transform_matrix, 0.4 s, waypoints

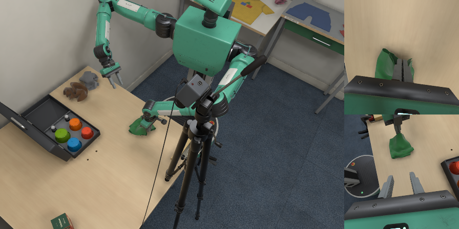R 426 -367 217, 22 58 -79, 95 -31 5, 40. L 523 -101 65, 0 0 -100, 99 -16 0, 2. Base. Camera 1292 260 1418, -56 -17 -81, -43 90 11
right matrix: 0.213 0.951 0.224 0.426 0.757 -0.306 0.577 -0.367 0.617 0.047 -0.785 0.217; gripper: 0.040
left matrix: 0.164 0.986 -0.002 0.523 0.986 -0.164 -0.001 -0.101 -0.001 -0.001 -1.000 0.065; gripper: 0.002
base: 0.000 0.000 0.000

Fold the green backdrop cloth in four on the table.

right matrix: 0.228 0.928 0.294 0.431 0.679 -0.368 0.635 -0.350 0.698 0.055 -0.714 0.224
left matrix: 0.164 0.986 -0.009 0.524 0.986 -0.164 -0.004 -0.083 -0.005 -0.008 -1.000 0.118; gripper: 0.000
